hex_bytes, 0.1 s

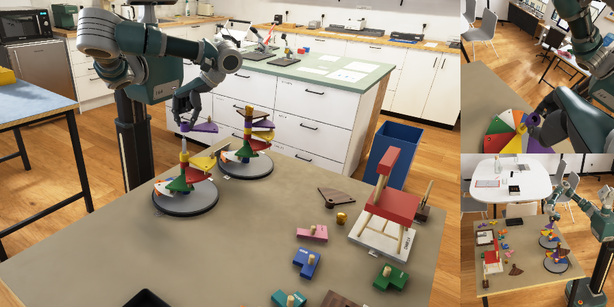R -118 369 860, -7 97 -22, -94 0 33, 11, tips 15 27 124, 15 62 125, 7 45 63, -10 42 56, -22 42 51. Base. Camera 623, 2 48 88, 100 -4 0

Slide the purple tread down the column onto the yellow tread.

8038048078008037F1FFF800800800800800800800800800800800800800800800800800800
